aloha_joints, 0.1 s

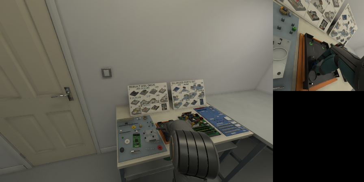R joints -5 9 -29 126 -31 11 45, 447 -182 25, 1 -1 -100, 78 -62 2, 2, tips 13 28 104, 13 48 105, 6 37 54. Torso joints 427. Base. Camera 29 142 629, 87 -16 -46, -18 -98 0
[-0.085, 0.164, -0.505, 2.195, -0.538, 0.185, 0.781, 0.03, 0.013, 0.028, 0.104, 0.013, 0.048, 0.105, 0.006, 0.037, 0.054, 0.427, 0.000, 0.000, 0.000]

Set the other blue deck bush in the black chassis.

[-0.084, 0.165, -0.504, 2.196, -0.537, 0.186, 0.780, 0.00, 0.013, 0.033, 0.102, 0.014, 0.043, 0.104, 0.006, 0.037, 0.055, 0.427, 0.000, 0.000, 0.000]
